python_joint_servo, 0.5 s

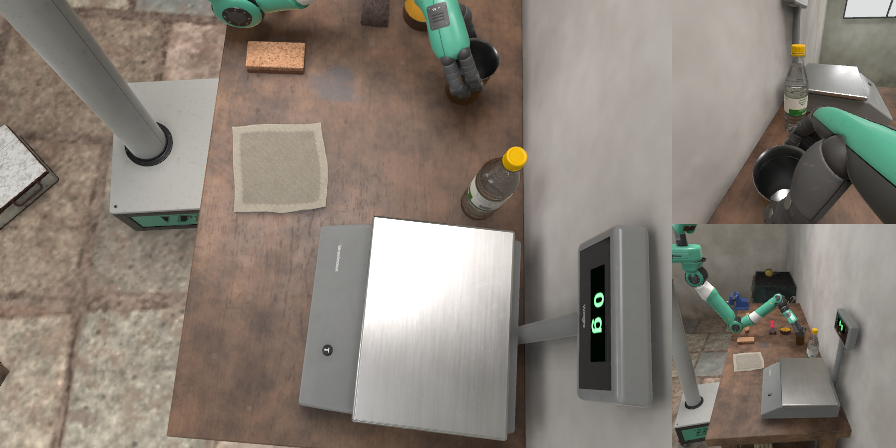R joints 8 27 102 -36 -95 84, 737 -213 118, 52 -6 -85, -10 -100 1, 73, tips 21 11 153, 30 105 155, 5 104 154. Camera 456 -760 1057, 1 26 -97, 100 -5 -1
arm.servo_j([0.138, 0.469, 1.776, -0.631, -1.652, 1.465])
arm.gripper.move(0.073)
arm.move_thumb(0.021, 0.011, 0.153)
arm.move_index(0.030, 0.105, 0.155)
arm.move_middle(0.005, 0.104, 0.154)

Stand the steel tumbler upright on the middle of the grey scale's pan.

arm.servo_j([0.254, 0.532, 1.897, -0.610, -1.783, 1.336])
arm.gripper.move(0.058)
arm.move_thumb(0.022, 0.027, 0.152)
arm.move_index(0.029, 0.094, 0.155)
arm.move_middle(0.006, 0.099, 0.154)
